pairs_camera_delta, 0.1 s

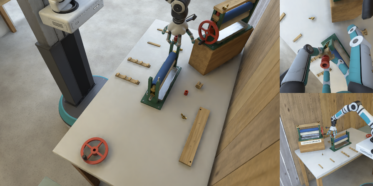R 202 -293 1083, 8 43 90, -45 82 -35, 28, tips 0 -23 146, 89 -29 145, 12 18 145, -12 18 146, -89 -29 145. Base. Camera 928, 0 -59 -80

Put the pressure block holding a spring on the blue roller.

position x=+0 y=+8 z=+10 rotation rx=+0.7 ry=+0.0 rz=+0.0 grip=-14 thumb thumb_x=+0 thumb_y=+25 thumb_z=-16 index index_x=+0 index_y=+0 index_z=+0 middle middle_x=-4 middle_y=-19 middle_z=-10 ring ring_x=+6 ring_y=-23 ring_z=-12 little little_x=+0 little_y=+0 little_z=+0 | base forward=+0 left=+0 turn_left=+0.0
